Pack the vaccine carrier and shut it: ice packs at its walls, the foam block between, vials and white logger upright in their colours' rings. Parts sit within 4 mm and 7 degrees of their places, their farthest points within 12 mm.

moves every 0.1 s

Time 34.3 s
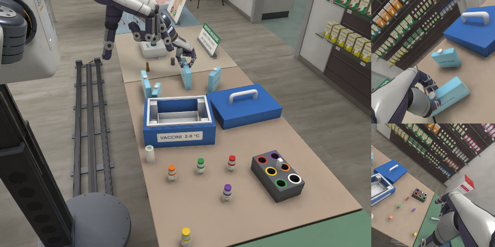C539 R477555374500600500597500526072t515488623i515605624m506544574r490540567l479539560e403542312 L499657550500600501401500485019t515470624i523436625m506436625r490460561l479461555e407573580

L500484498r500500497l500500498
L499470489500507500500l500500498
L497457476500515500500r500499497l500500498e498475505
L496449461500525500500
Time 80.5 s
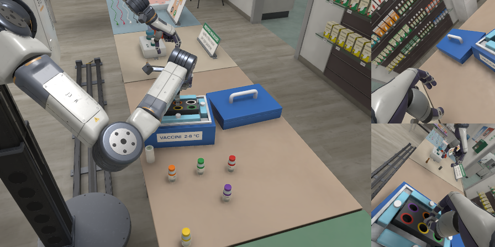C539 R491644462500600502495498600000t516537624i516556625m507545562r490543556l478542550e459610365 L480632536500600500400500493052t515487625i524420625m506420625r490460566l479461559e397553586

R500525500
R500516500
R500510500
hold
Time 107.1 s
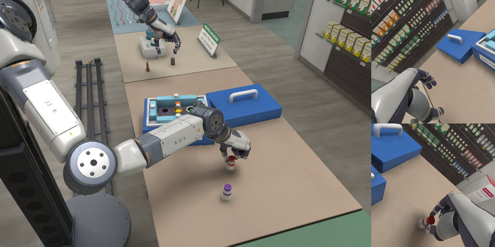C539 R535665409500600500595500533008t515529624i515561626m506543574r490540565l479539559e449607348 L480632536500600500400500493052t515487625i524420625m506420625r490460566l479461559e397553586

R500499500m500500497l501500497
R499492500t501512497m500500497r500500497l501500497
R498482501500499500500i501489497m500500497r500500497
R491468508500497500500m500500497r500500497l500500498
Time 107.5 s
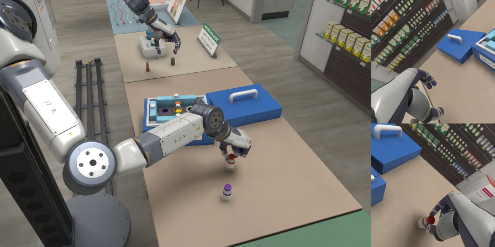C539 R535662409500600500594500533007t515530624i516561625m506544570r490540561l479539555e450606347 L480632536500600500400500493052t515487625i524420625m506420625r490460566l479461559e397553586

R481456516500495500500t501511497m500500497r500500497l500500498
R468449526500492500500
R459448535500489500500m500500497r500501498l500501498
R454451539500487500500
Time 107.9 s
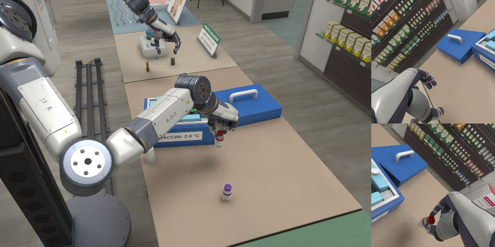C539 R523642419501600500590499543007t515530624i515561626m506544566r491540559l479539553e450602343 L480632536500600500400500493052t515487625i524420625m506420625r490460566l479461559e397553586

R452456540500486501500m500500497r500501498
R451469540500487501500
R451483541500487501500m500501498r499501499l500501499e510503513
R452493540500487501500e509508517
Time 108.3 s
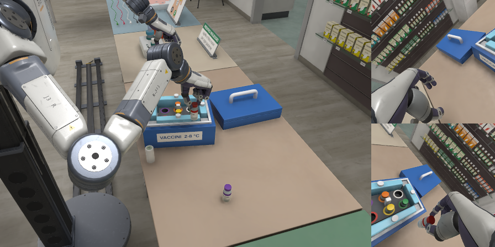C539 R503628436501600500581500559007t515530624i515561626m506544563r490541557l479540552e454601347 L480632536500600500400500493052t515487625i524420625m506420625r490460566l479461559e397553586

R453499540500487501500
R456509537500488501500i502489496r500502499l500501499
R460517533500489500500
R472520523500492500500
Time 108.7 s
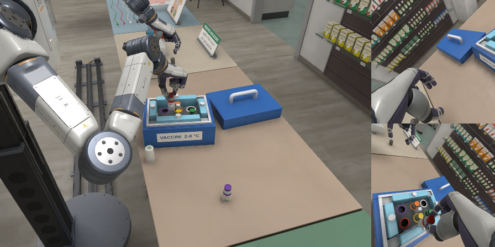C539 R485631452501600499569500572008t515530624i516560625m506545563r490543556l478542551e455608356 L480632536500600500400500493052t515487625i524420625m506420625r490460566l479461559e397553586

R483518514501495500500
R493512505
R497504501500499501500
R500500500
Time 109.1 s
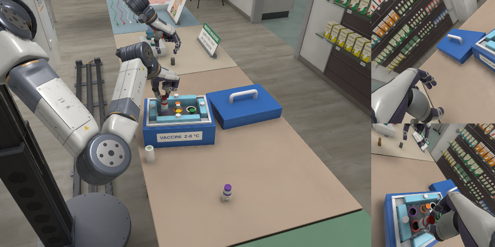C539 R480636455500600500566500575008t515530624i516560625m506545563r490543556l478542550e454611357 L480632536500600500400500493052t515487625i524420625m506420625r490460566l479461559e397553586

hold
R500501500
R501506500
R502513500
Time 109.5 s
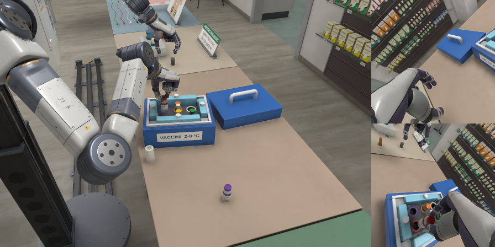C539 R480637455500600500566500576008t515530624i516560625m506545563r490543556l478542550e454611357 L480632536500600500400500493052t515487625i524420625m506420625r490460566l479461559e397553586

R501519500
R500522500
R500519500
R500516500
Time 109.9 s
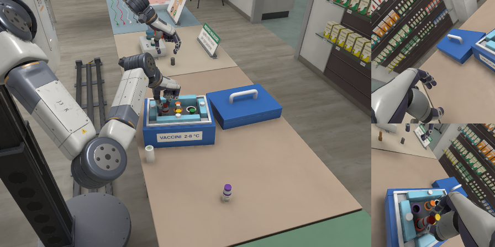C539 R481645455500600500566500576008t515530624i516560625m506545563r490543556l478542550e451613357 L480632536500600500400500493052t515487625i524420625m506420625r490460566l479461559e397553586

R500515500
R500518500
R501521499t502512497i501492498
R502520498
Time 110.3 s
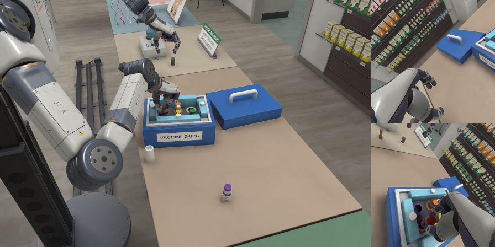C539 R480649456501600501565499576009t515527625i516557624m506545563r490543556l478542550e449615357 L479631536500600500400500493052t515487625i524420625m506420625r490460566l479461559e397553586

R501518498t501514496i501493498
hold
hold
hold
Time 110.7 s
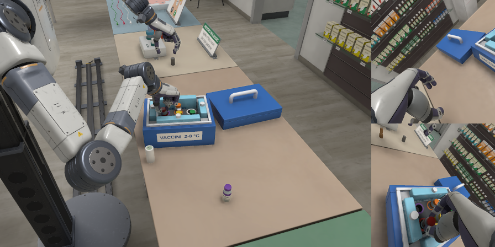C539 R480651456501600501565499576009t515526625i517555623m506545563r490543556l478542550e448615356 L479632536500600500400500493052t515487625i524420625m506420625r490460566l479461559e397553586

R502507498t500512497i500496499
R502504498t500504500i500498500
R502502498t500498500i500501500
R501499498t500496500i500502500
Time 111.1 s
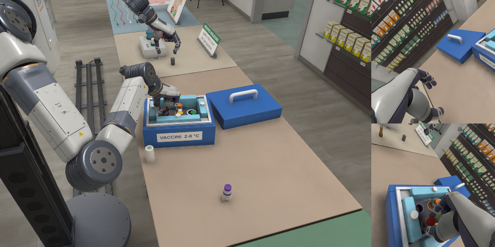C539 R480652456500600500565500576011t515525625i516556623m506545563r490543556l478542550e448615356 L480632536500600500400500493052t515487625i524420625m506420625r490460566l479461559e397553586

R501496498t500496500i500504500
R501493499
R500490500t500500499i500504501m500500501r500499501l500500501
R500488500t500502499i499506501m500499505r500498504l500498504
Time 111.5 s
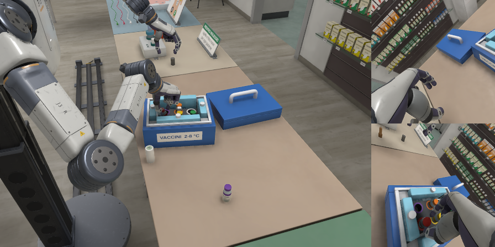C539 R481649455500600500566500575016t515521625i517560624m506545563r490543556l478542551e449615357 L480632536500600500400500493052t515487625i524420625m506420625r490460566l479461559e397553586

R500488500t500502500m500500504r500499504l500499503
R500490500t500502500m500501503r500500503
R500493500i500503500m500501503r500500503l501500502
R500495500t500501500i500503501m500501504r500500503
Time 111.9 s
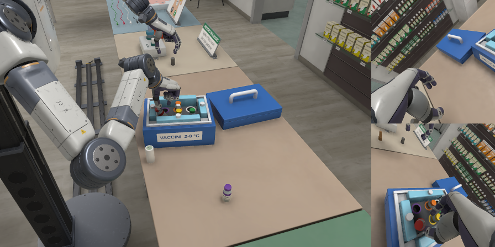C539 R480645456500600500566500576017t515523624i516566624m506545568r490542561l478541554e450614357 L480632536500600500400500493052t515487625i524420625m506420625r490460566l479461559e397553586

R500497500m500498505l501498503
Ri499501501m500498504r500500502l500499504
Rm500499503r500500502l500499503
hold
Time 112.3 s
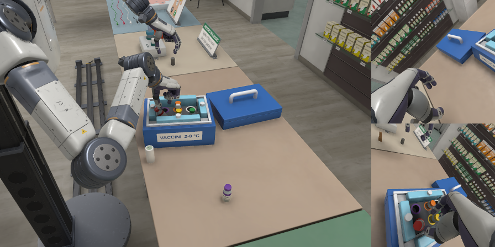C539 R480644456500600500566500575017t515524624i515569626m507543573r490542564l478539559e451613357 L480632536500600500400500493052t515487625i524420625m506420625r490460566l479461559e397553586

Rt500501500r500499501l501500501
R498500500499497498500r500499501
R495500500498493495500r500499501
R491499500496486490500r500499501
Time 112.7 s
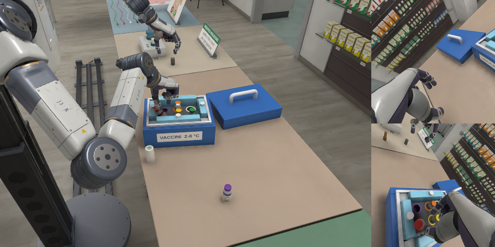C539 R479644455505600498560499580016t516525624i515569626m507543574r490540565l479539559e451613357 L480632536500600500400500493052t515487625i524420625m506420625r490460566l479461559e397553586

R486500499494480485500
R483500498494477482500e500491489
R482500498495475480500e498490485
R483500498497476480500e495490483
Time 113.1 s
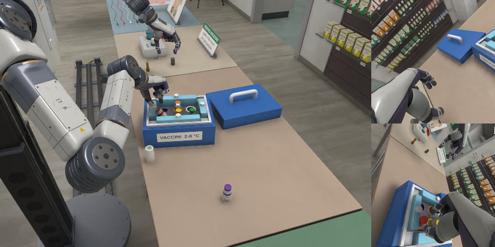C539 R474644455533594496529494596016t516525624i515569626m507543574r490540566l479539559e451610352 L480632536500600500400500493052t515487625i524420625m506420625r490460566l479461559e397553586

R484501497499478482500
R488501497500484487500
R493501498500489492500
R497500499
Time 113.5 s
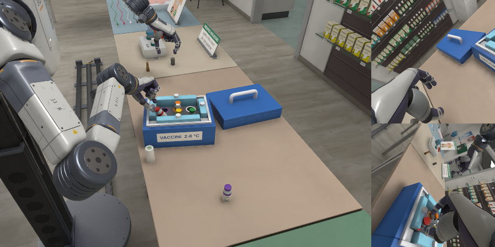C539 R470644454548587504507492599016t516525624i515569626m507543574r490540566l479539559e448607346 L480632536500600500400500493052t515487625i524420625m506420625r490460566l479461559e397553586

R499500500
R500500501501500500500
hold
R500500499500500500500
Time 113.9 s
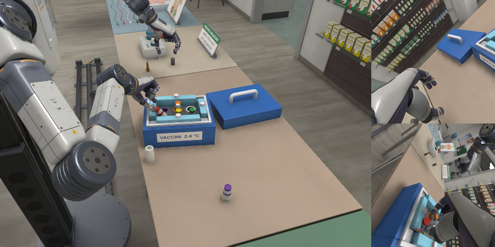C539 R470644454549587505506491599016t516525624i515569626m507543574r490540566l479539559e448607346 L480632536500600500400500493052t515487625i524420625m506420625r490460566l479461559e397553586

R500501499
R503504500501500501500
R505507499502500501500
R506509499
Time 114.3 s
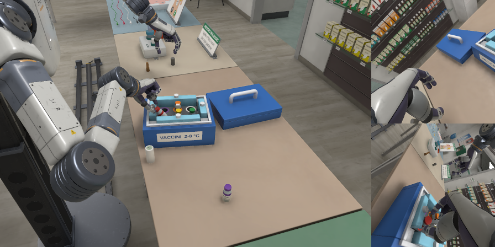C539 R471646454548588506506489599016t516525624i515569626m507543574r490540566l479539559e447606345 L480632536500600500400500493052t515487625i524420625m506420625r490460566l479461559e397553586

R505509500
R504507501
R503505501
hold
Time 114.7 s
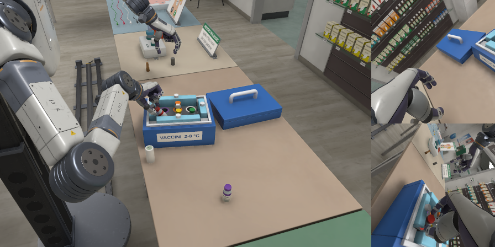C539 R473648454548588506506489599016t516525624i515569626m507543574r490540566l479539559e447607345 L480632536500600500400500493052t515487625i524420625m506420625r490460566l479461559e397553586

R500501500t499500500
hold
Rt499499500
Rt500504500i501494500
Ri500494500
Rt500505500i500493500
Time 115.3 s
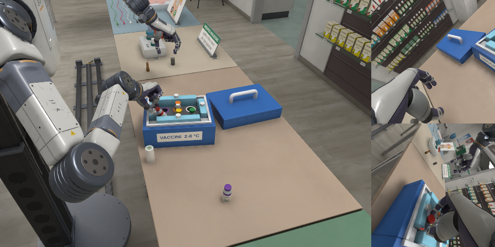C539 R472648454548588506506489599011t515528624i515565626m507543574r490540566l479539559e446607345 L480632536500600500400500493052t515487625i524420625m506420625r490460566l479461559e397553586

Rt500504500
Rt500504500i500499499
Rt500502499i501494498
Rt501506498i502490497m500500499r500501498l500500499
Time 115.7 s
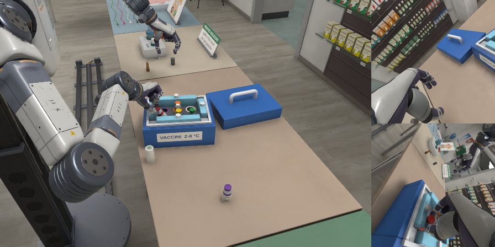C539 R472649454548588506506489599008t515530624i515562625m507544574r490540566l479539559e446607345 L480632536500600500400500493052t515487625i524420625m506420625r490460566l479461559e397553586

Rt501510497i502486496m500500497r500500497l500500497
Rt501511497r500500497
Rm500500497r500500497l501500497
Ri502489497m500500497r500500497
Rm500500497r500500497l501501498
Rm500500497r500500497l500500498
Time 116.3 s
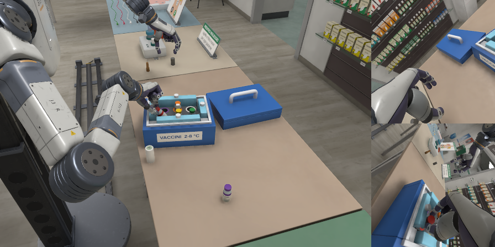C539 R472648454548588506506489599007t515530624i516561626m507544569r490540560l479539555e446607345 L480632536500600500400500493052t515487625i524420625m506420625r490460566l479461559e397553586

hold
Rm500500497r500501497l500500498
hold
R498497500m500500497
R497494499500501501500m500501498r499501499l500501499
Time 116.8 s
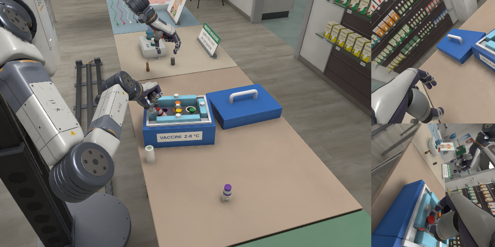C539 R472648454548588506506489599007t515530624i516561626m507544565r491541557l479540552e447607345 L480632536500600500400500493052t515487625i524420625m506420625r490460566l479461559e397553586

R498490500500502504500
R500488500500503508500
R506489501500505515500m500500499r500502499l500501499
R511491502500507520500
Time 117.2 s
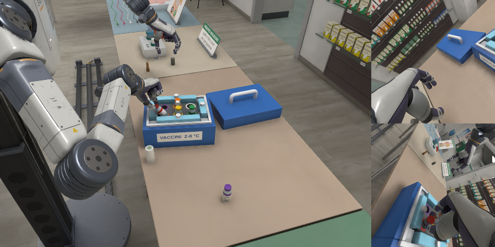C539 R472645454537593505512490599008t515530624i516561626m507545563r490542556l478541551e450605346 L480632536500600500400500493052t515487625i524420625m506420625r490460566l479461559e397553586

R514493502500508523500
R514494501500508524500
R513495501500507522500
R511496500500506519500t503511497
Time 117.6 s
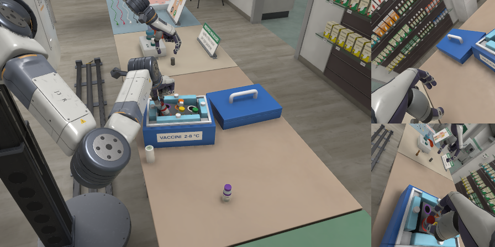C539 R477643455506600502525496597008t514530624i516561626m507545563r490543556l478542551e456600349 L480632536500600500400500493052t515487625i524420625m506420625r490460566l479461559e397553586

R508498500500505513500
R506499500500503509500
hold
hold
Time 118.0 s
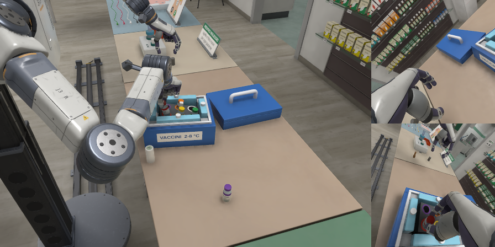C539 R479642455492600503530500595008t515530624i516561626m507545563r490543556l478542551e458599350 L480632536500600500400500493052t515487625i524420625m506420625r490460566l479461559e397553586

hold
R500501500499501502500
R501503500498501505500
R502504500498500507500
